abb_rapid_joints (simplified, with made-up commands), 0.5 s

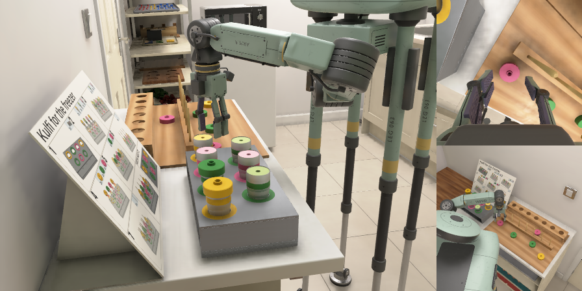R joints -44 109 70 120 63 97 98, 580 -135 936, 0 0 -100, 4 -100 0, 63. Torso joints 577. Base. Camera 1230 656 1296, -60 -71 -37, -75 66 -4
MoveAbsJ [-44.1,109.4,70.4,119.6,63.2,96.7,97.5], v10, fine, tool0;
g_MoveTo 62.7;
Set_torso [576.7];
Set_base [0.0,0.0,0.0];

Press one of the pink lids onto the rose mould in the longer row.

MoveAbsJ [-44.3,108.6,71.3,120.5,64.3,95.8,97.5], v20, fine, tool0;
Set_base [0.0,-0.1,0.0];
